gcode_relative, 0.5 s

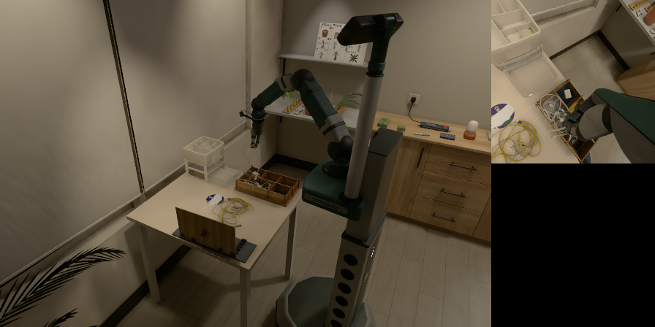R 591 -127 299, -15 58 -80, 20 -77 -60, 0, tips 15 44 124, 24 48 125, 5 50 126. Base. Camera -329 1239 1151, 50 -70 -51, -82 -58 0

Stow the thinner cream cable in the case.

G91 G1 X-19.1 Y-6.2 Z-53.2 A0.0 B0.0 C-24.5 S0.0
